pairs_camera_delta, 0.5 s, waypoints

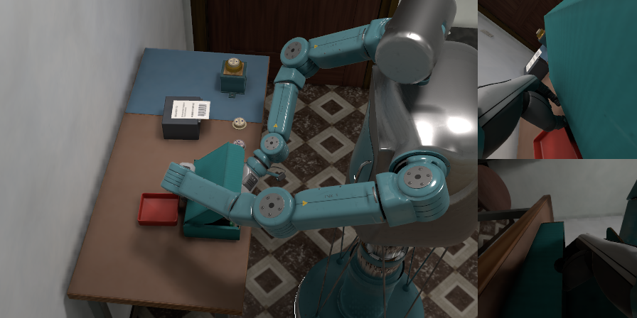R -53 131 1611, -72 46 52, -21 57 -79, 15, tips 15 26 125, 15 67 126, 6 44 74. L -148 92 1625, -11 63 77, -4 77 -63, 14, tips 15 -27 124, 15 -68 125, 6 -44 74. Base. Camera 2213, 0 -63 -77

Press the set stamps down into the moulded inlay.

R: position x=+0 y=+6 z=-4 rotation rx=+0.0 ry=+0.0 rz=-0.1 grip=-1 thumb thumb_x=+0 thumb_y=+0 thumb_z=+0 index index_x=+0 index_y=+0 index_z=-1 middle middle_x=-1 middle_y=+1 middle_z=-1 | L: position x=+0 y=-1 z=+0 rotation rx=+0.1 ry=+0.1 rz=+0.2 grip=+1 thumb thumb_x=+0 thumb_y=+0 thumb_z=+0 index index_x=+0 index_y=+1 index_z=+0 middle middle_x=+0 middle_y=+0 middle_z=+0 | base forward=+0 left=-1 turn_left=+0.0
